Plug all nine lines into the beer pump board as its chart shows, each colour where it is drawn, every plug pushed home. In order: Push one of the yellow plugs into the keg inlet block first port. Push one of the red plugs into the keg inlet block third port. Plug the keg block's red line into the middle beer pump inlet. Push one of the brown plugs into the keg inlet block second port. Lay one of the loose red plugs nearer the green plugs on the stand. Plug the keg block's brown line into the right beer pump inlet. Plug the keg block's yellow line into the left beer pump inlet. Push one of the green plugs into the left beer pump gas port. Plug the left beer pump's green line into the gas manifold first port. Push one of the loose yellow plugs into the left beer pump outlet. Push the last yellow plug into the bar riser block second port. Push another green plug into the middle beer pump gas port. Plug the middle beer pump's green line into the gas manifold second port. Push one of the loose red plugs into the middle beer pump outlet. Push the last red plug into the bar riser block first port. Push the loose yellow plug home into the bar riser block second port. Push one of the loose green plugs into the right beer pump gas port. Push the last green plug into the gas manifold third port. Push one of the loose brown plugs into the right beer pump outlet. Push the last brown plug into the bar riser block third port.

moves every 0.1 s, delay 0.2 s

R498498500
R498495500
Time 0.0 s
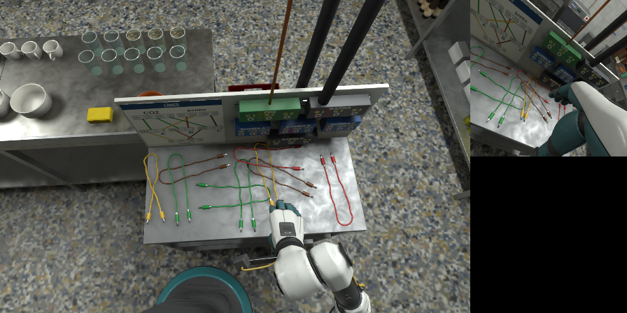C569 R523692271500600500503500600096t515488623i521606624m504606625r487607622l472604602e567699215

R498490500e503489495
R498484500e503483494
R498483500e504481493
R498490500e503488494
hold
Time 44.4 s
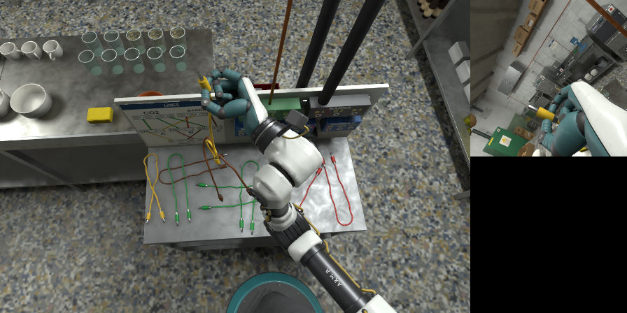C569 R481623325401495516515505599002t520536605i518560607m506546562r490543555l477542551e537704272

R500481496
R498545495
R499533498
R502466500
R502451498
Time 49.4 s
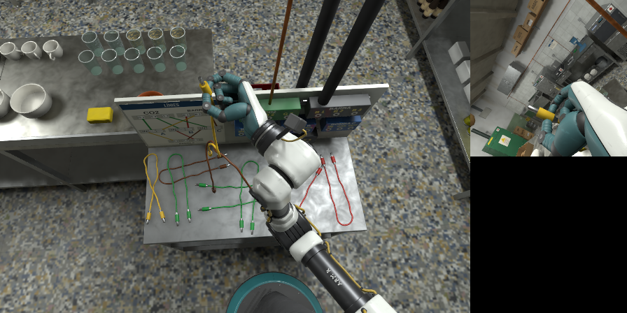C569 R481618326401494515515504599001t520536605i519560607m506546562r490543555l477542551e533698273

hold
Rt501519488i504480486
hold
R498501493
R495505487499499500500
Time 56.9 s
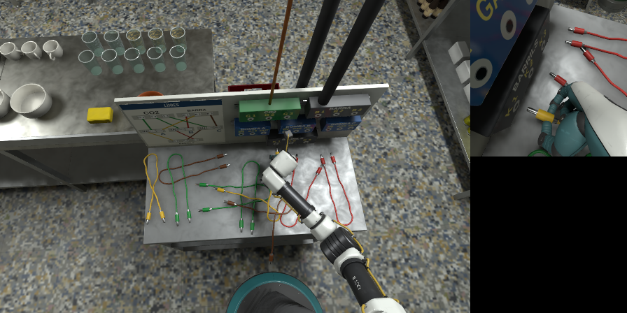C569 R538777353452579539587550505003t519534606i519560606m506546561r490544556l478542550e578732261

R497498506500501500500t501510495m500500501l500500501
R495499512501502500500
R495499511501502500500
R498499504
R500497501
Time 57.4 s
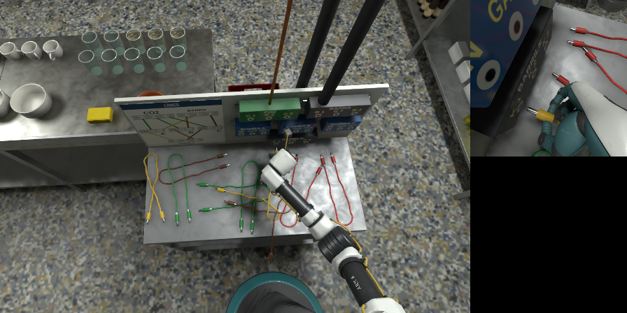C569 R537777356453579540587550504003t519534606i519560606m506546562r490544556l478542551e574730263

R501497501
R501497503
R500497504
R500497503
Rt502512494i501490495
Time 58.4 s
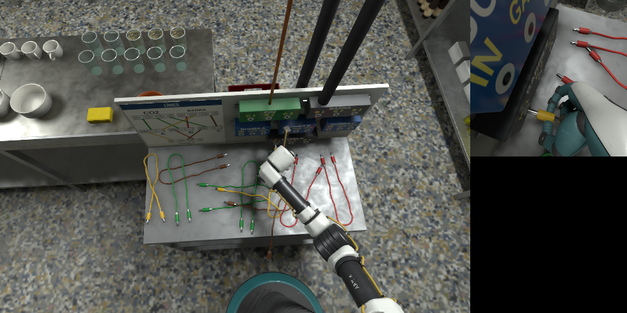C569 R537777358453579540587550503001t518536605i523560606m506546562r490544556l478542551e572729264

Rt504517491i503483490
R500499497t504518490i504482489
R501499494t503520489i504481488
R501499491t503520488
R501498491
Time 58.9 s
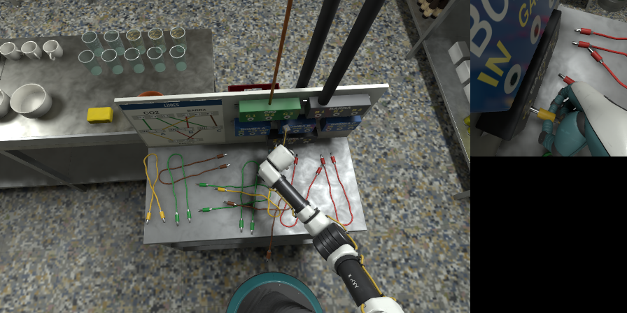C569 R537777358453578541587550504001t519536605i518560606m506546562r490544556l478542551e573729264

R500498494t502516491i503484490
Rt502511494i502488493m500500499r500500499l500500499
Rt501508496i501491495
hold
Rt501509496l501500500
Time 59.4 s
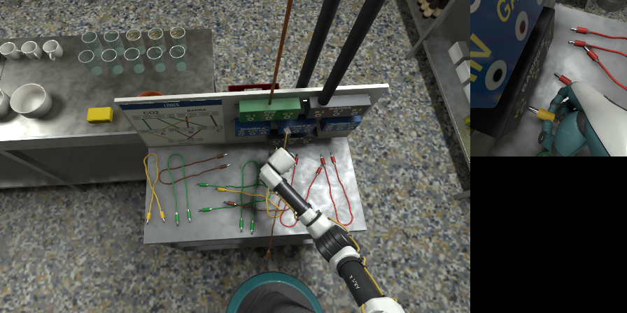C569 R537777356453579541587550504002t520536605i518560607m506546562r490544555l477542550e574731263

R500497498
R499496499
R498493501
R497493502
hold
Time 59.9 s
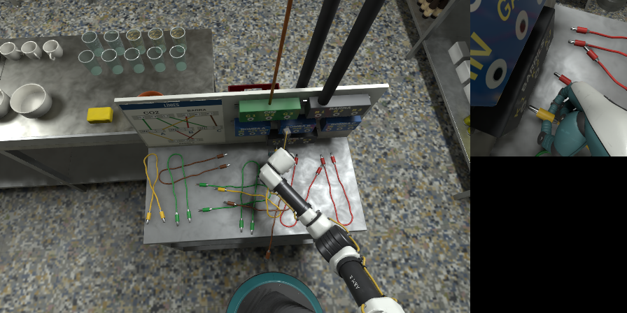C569 R537777356453579540587550504003t520535606i518560607m506546561r490544555l478542550e574730263

R499498500
R500498501m500500501r500500501l500500501
R500497502
R501497504
hold
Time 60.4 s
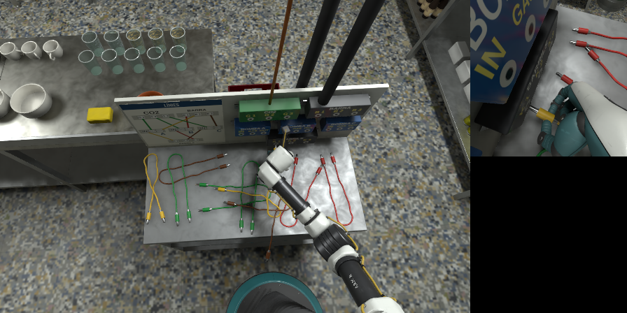C569 R536776357453579540587550504003t520535606i518560607m506546562r490543556l478542550e572730264

R500498501
R500498499
R500498499
hold
R501498499
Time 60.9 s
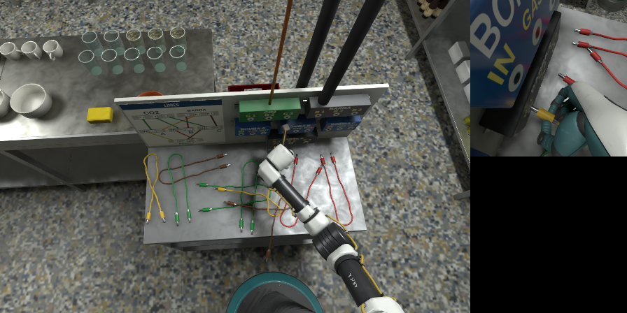C569 R536776358453579540587550504003t520535606i518560606m506546562r490544556l478542551e572729264

R503497500502498500500
R505497501504496500500
R505497503505495501500
R502497504505495501500t500512494i502489494
R500497506503498500500t501514493i503487493
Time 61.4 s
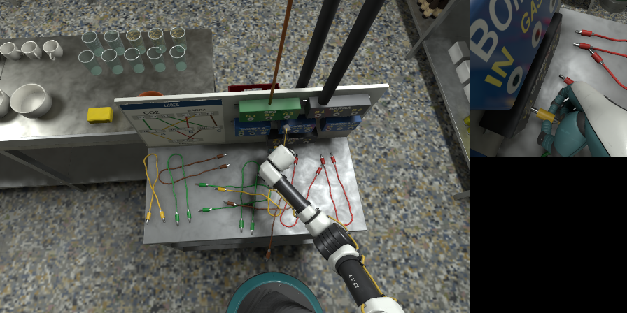C569 R537775359452577541586550508003t519535606i518560606m506546562r490544556l478542551e575730264

R498496509501501500500t502516491i503485491
R496494512499503500500t503518490i503483489
R495493512499503500500t503520488i501480486
R496493513499502500500
R497494514500502500500
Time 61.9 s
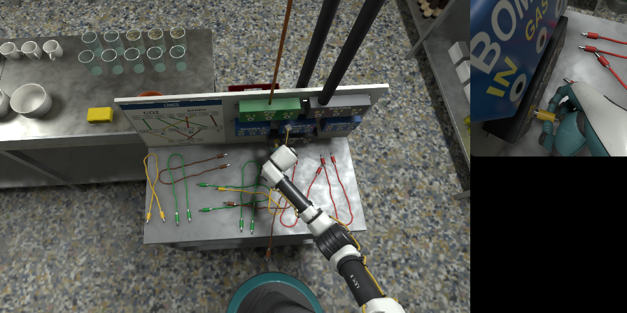C569 R537775361452577542586550509002t517536605i518560606m506546562r490544556l478542551e572728265

R497494514t503520488i504481488
R497494509
R499494503502497500500
R500495497503496500500
R500496496
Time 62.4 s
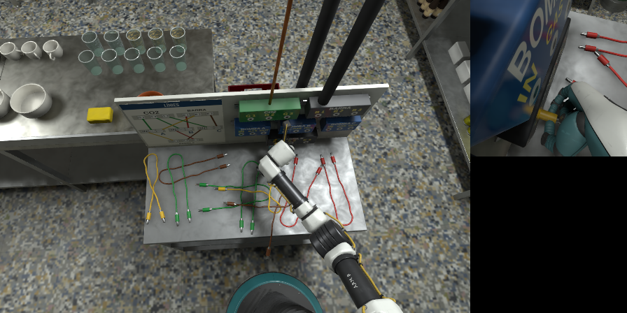C569 R537775363453577543587550505001t515537604i518561606m506546562r490544556l478542551e569727267

R500496496501498500500
hold
hold
Rt503519488i504481489
Rt501510495i502490495
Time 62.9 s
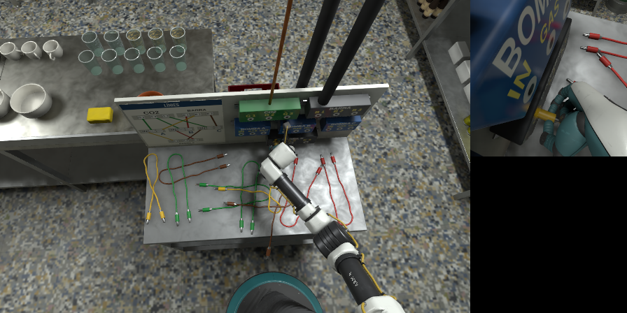C569 R537775362452577542586549509002t517537605i518561607m506546562r490544556l478542551e572728265

Rt500499500i500499500
Rt500497500i500502500
Rt500496499i500503499
Rt500496501i500503499
Rt500497500
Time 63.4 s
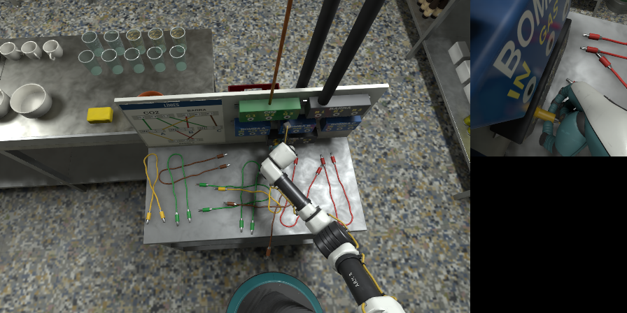C569 R537775362451576542586550510006t517534605i518564608m506546562r490544556l478542551e573728265

hold
Rt500498500m500499502r500499501l500499501
R505493496t500497500m500498506r500500503l501498504
R512483491500501500500t500497501m500498507r500499504l501499503
R519473482500502501500i499500501m500499507r500496505l501498505
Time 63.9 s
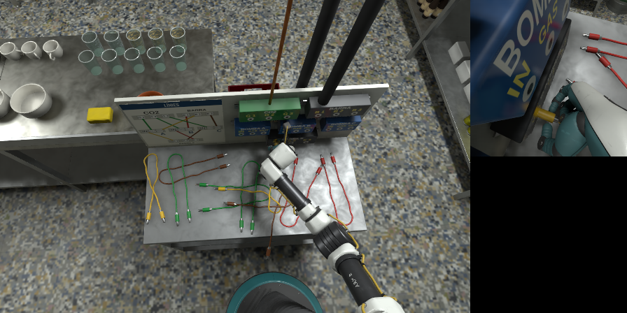C569 R537774362451576542586550510011t517530605i518566607m506544565r490543557l478541552e573728265

R523465473501502501500m500500506r500498505l500500503
R521466459r500499505l500500503
R517471445500501499500l500500502
R520489450499506495500r500500502
R530509471498513490500
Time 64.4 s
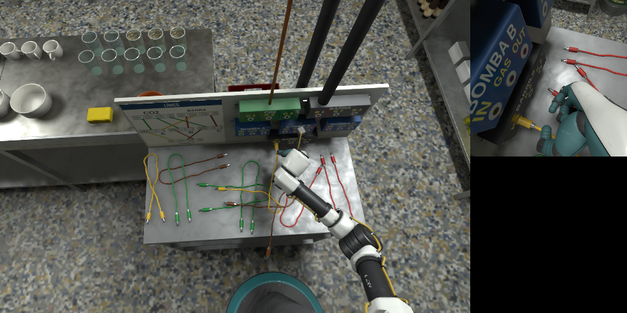C569 R548760344453576545587549507012t517528606i517566608m506543574r490540565l478540558e598728262

R538529492497518486500l501500501
R541542503495521483500
R539543502493522482500l501499501
R538536497492522482500
R534525493491521484500
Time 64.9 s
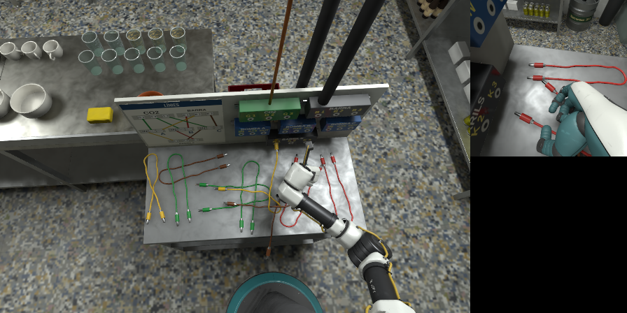C569 R566774341484586549594529480012t517528606i517566608m506543574r490540566l479539559e595732257

R531516494490519486500
R524509495489517490500
R519504496490514492500
R512501496493510495500
R506499497
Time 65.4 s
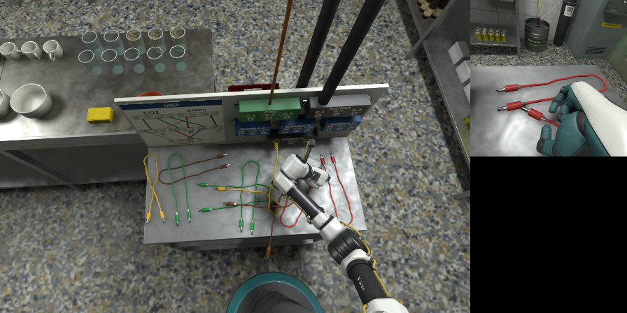C569 R582783338517593532585502448012t517528606i517566608m506543574r490540566l479539560e582731262

hold
hold
hold
R490493502500494504500
R479487505501487508500
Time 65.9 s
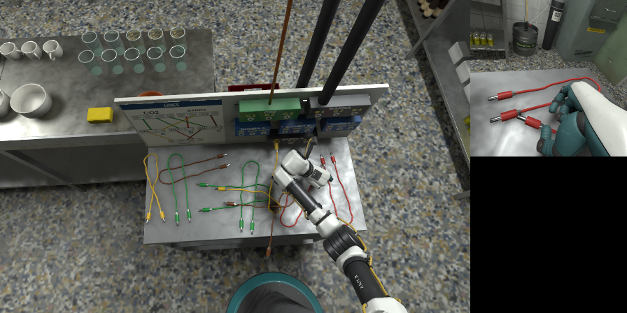C569 R583783338519593530584500446012t517528606i517566608m506543574r490540566l479539560e580730263

R468479505502480512500
R463476502501475513500
R459474497500471514500
R459474492499469513500
R460475485497467511500
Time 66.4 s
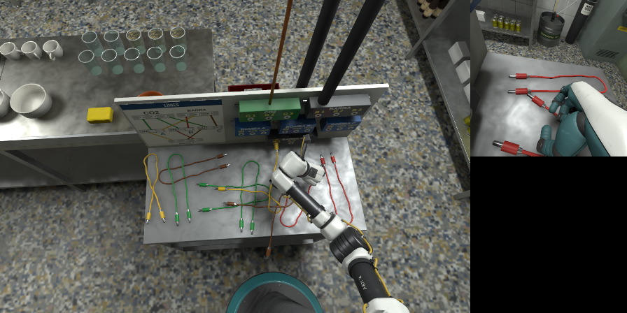C569 R567775340492594533596517476012t517528606i517566608m506543574r490540566l479539560e587731261

R463477480496467509500
R466480475495467508500
R469482472495467506500
R472485469494466505500
R476488467493466503500
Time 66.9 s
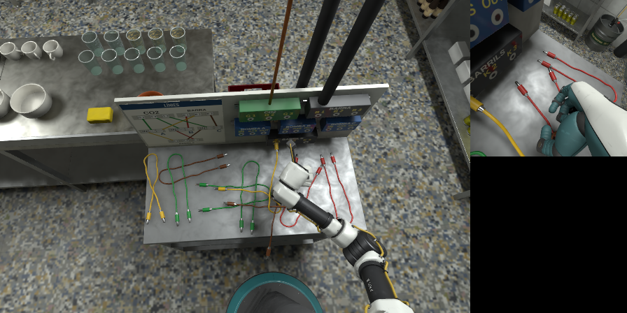C569 R547764328463592511589532533012t517528606i517566608m506543574r490540566l479539560e597731258

R480490465492466502500
R483493464492466501500
R487495464492466500500
R490498464491467500500
R494500465491467499500
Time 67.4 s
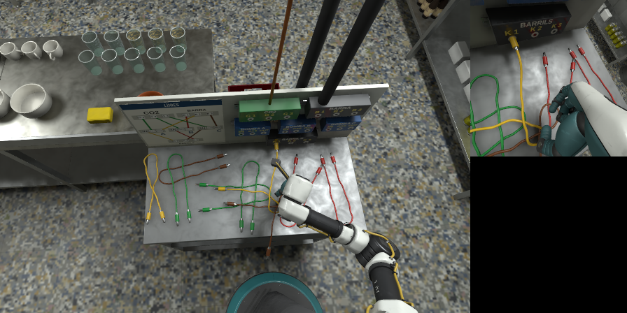C569 R539761311463591480561540568012t517528606i517566608m506543574r490540566l479539560e605729257

R497502466490467499500
R500504468490467498500
R502505470489467499500
R506507473488468499500
R508508475488468499500
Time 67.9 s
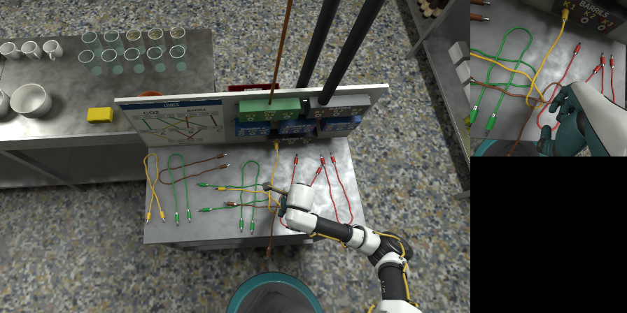C569 R540763294485586451519552584012t517528606i517566608m506543574r490540566l479539560e612725258

R511510479487468500500
R513511482487468501500
R517512488486469503500
R519513493485469505500
R521514501485471508500
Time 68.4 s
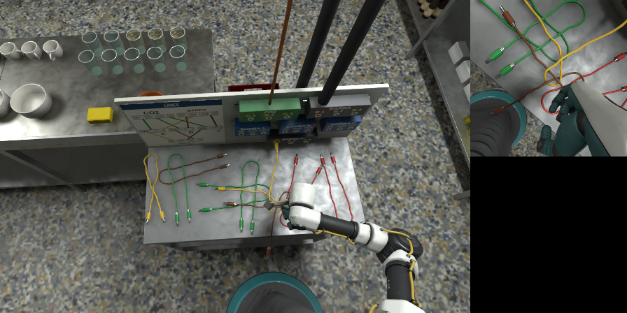C569 R547768284516573433476568569012t517528606i517566608m506543574r490540566l479539560e617720260

R522514508486473511500
R523514517488476514500
R523514525490479517500
R523513534494484520500
R524512542498488523500
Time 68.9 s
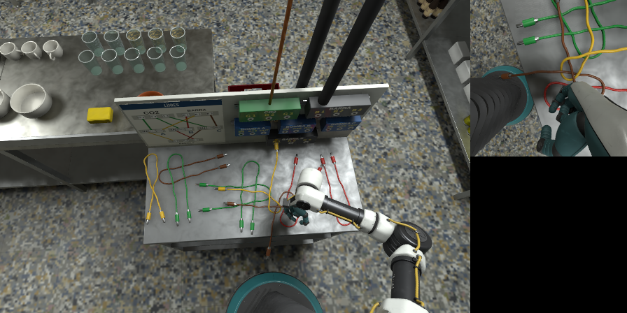C569 R559775289534562430439572534012t517528606i517566608m506543574r490540566l479539560e618713264

R525511550504493524500
R526509556510497524500
R528507559515500523500
R530505560519503520500
R530503557521505517500
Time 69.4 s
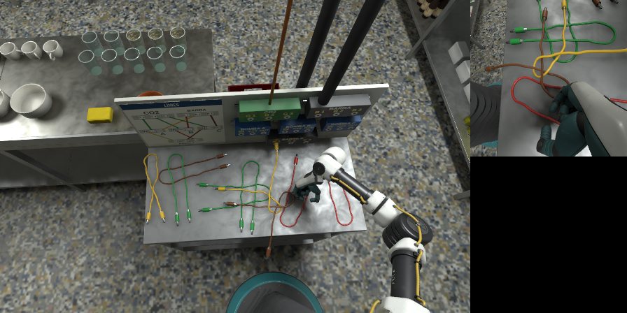C569 R570781314515577438413540529012t517528606i517566608m506543574r490540566l479539560e617708270

R530501553522507513500
R529499545521507509500
R527498538519507506500
R524498530517506503500
R520498523513506502500
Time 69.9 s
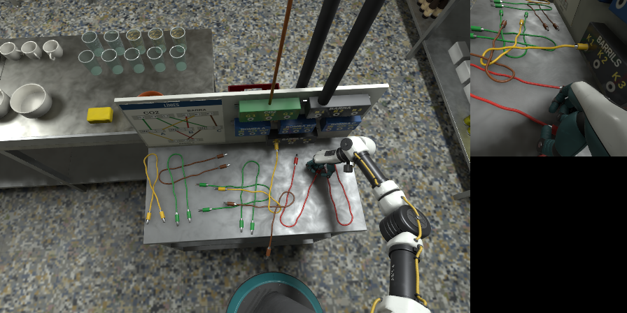C569 R584783341491594467412508547012t517528606i517566608m506543574r490540566l479539560e614704274

R512498513508504500500
hold
R499498498
hold
hold
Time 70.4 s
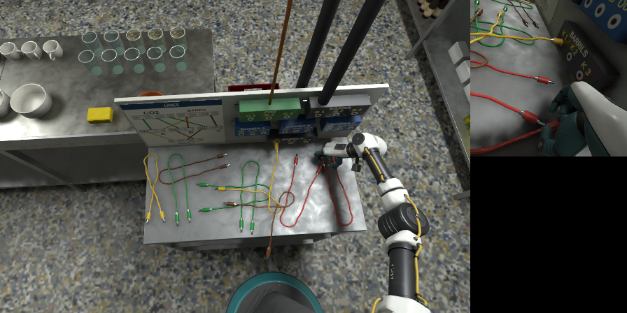C569 R589783349488597480415501552012t517528606i517566608m506543574r490540566l479539560e612703275

R499497497
hold
R498496496
hold
hold
R499497497
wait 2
R494497486496495497500
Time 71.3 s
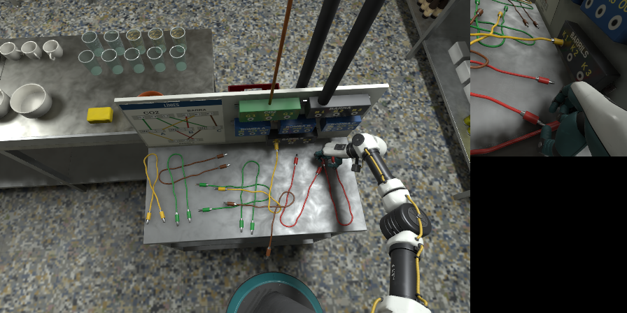C569 R589783348489597480415501552012t517528606i517566608m506543574r490540566l479539560e614703274

R489497474492490492500
R484497460487487486500
R482497452484487482500
R482495447483489477500
R485493448485493473500
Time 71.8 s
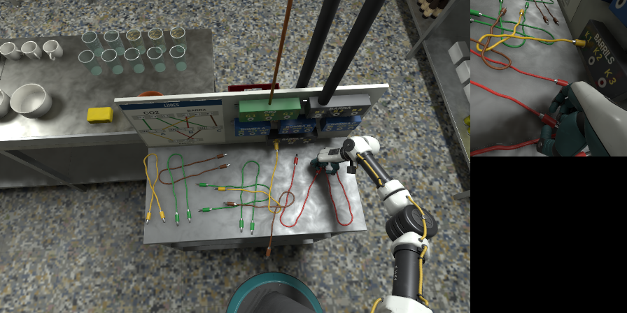C569 R585783335508593465410522537012t517528606i517566608m506543574r490540566l479539560e618702272

R486490454490500470500
R487488463496507470500
R487486473503514473500
R487485483509519476500
R487485491513523480500
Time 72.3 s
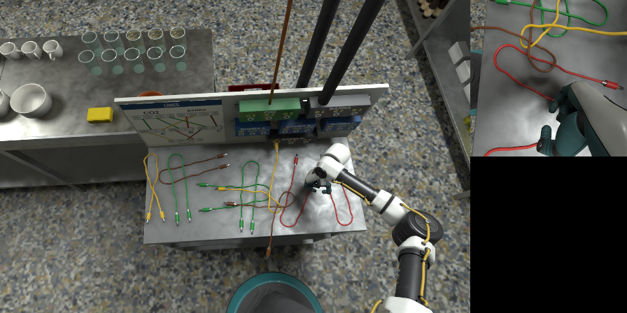C569 R580778314545575452431564534012t517528606i517566608m506543574r490540566l479539560e621704269

R487485498515526484500
R488486503516528488500
R488487506517529491500
R489488509518529494500
R490489511518529496500
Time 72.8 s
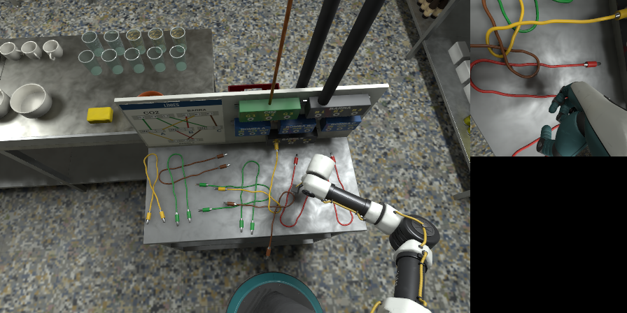C569 R574772314543575450472564572012t517528606i517566608m506543574r490540566l479539560e620709266

R492490512518529498500
R493491513518529499500
R495491514517530500500
R495492515517530501500
R497493516517530502500
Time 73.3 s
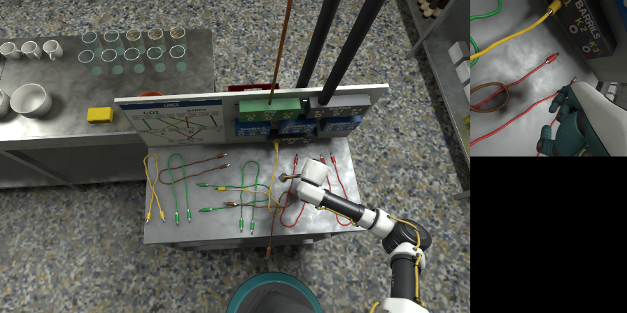C569 R570768320522588458515539591012t517528606i517566608m506543574r490540566l479539560e617714265

R498494515517530502500
R500495515516529503500
R502497514516529503500
R504499514516530503500
R505500513516530504500
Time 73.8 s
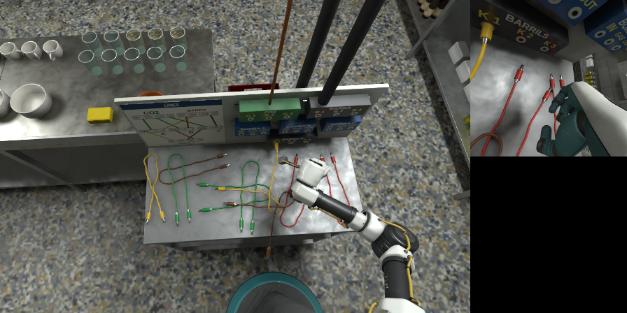C569 R569766329502598479558516579012t517528606i517566608m506543574r490540566l479539560e612720263

R506501513516530504500
R508503511516530503500
R509506510516531503500
R511509508515531502500
R513512505515531501500
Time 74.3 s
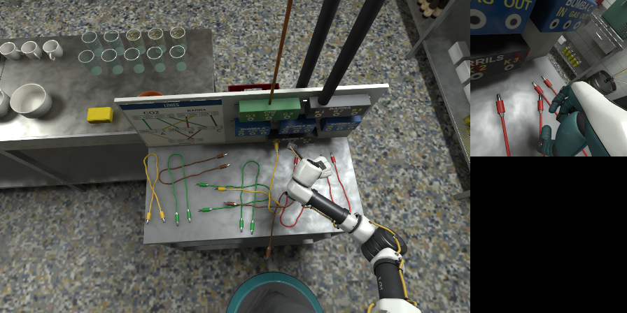C569 R572768337491599507590505543012t517528606i517566608m506543574r490540566l479539560e605726260

R514514503515531501500
R514517500515529500500
R514518497514528499500
R514519494512525498500
R513518493511522498500
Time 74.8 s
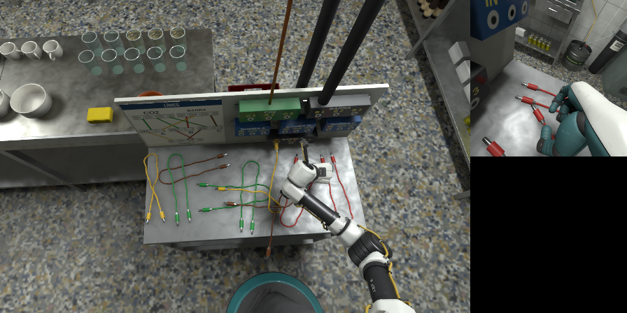C569 R579776339501594534600501495012t517528606i517566608m506543574r490540566l479539560e597732257

R512517492509519497500
R510515491507515498500
R506509493504509498500
hold
hold
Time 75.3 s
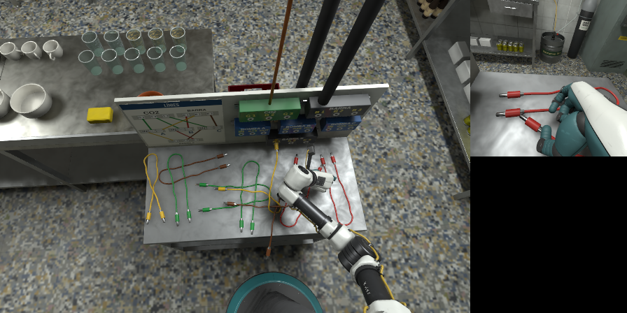C569 R585784336515589544594500466012t517528606i517566608m506543574r490540566l479539560e592735254

R499498499500500500500
hold
R497494504499496501500
R493485512498489504500
R488476518496481505500
R484470520494475506500
R481469518492470505500
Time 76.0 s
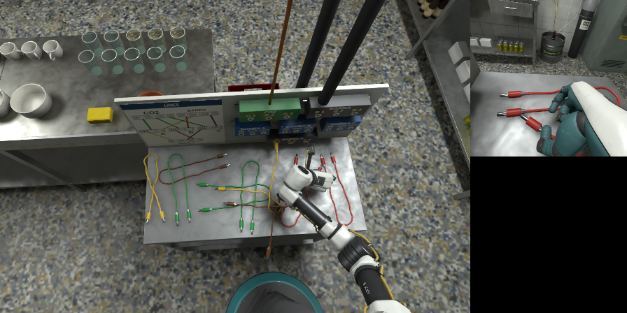C569 R583781339509590544597502474012t517528606i517566608m506543574r490540566l479539560e595733256

R479469514491467504500
R477473508490466502500
R478477502489466501500
R479482496488466500500
R481486492487467499500
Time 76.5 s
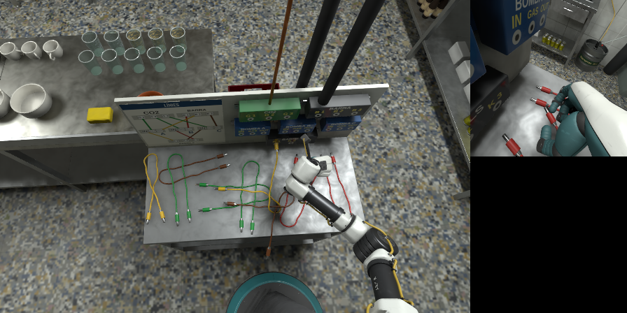C569 R572768346485595528597509524012t517528606i517566608m506543574r490540566l479539560e605725262

R482490488487467498500
R485493485486467497500
R487497482486467496500
R490500480485468496500
R493503478484469496500
